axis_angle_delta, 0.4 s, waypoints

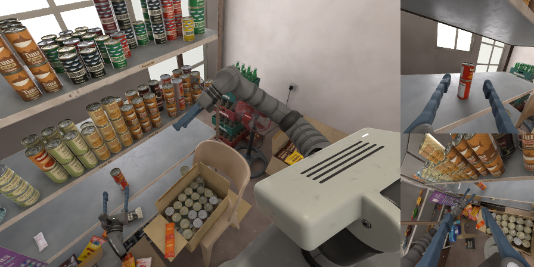R 577 -46 448, 22 76 -62, 52 -62 -58, 74. L 691 300 116, 94 -35 0, -35 -94 0, 84. Camera 61 209 958, 59 -39 -70, -59 -81 -4

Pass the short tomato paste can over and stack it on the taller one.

right position: 0.0 0.0 0.0; rotation: -0.95 -0.09 -0.29 0.1
left position: -0.6 0.3 0.2; rotation: -0.23 -0.88 -0.41 0.4
